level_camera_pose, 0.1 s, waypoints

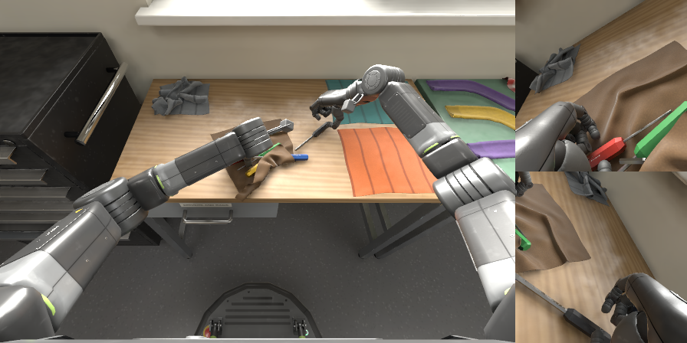R 211 524 542, 0 100 0, -71 0 71, 13, tips 17 27 107, 17 67 108, 6 44 74, -10 40 66, -22 39 59. L -47 555 428, 0 100 0, 47 0 -88, 17, tips 17 -25 106, 17 -69 108, 6 -44 74, -10 -40 66, -22 -39 59. Base. Head 0 52. Camera 1338, 0 83 56, 100 0 0
R553631385500600500429500571013t500500500i500500500m500500500r500500500l500500500 L488639357500600500547500412017t500500500i500500500m500500500r500500500l500500500 B500500500 E500500

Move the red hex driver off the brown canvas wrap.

R553626384500600500434500575015t500498500i500503500r500500499l501500501 L488639357500600500547500412016i500500501l500500499 E499500
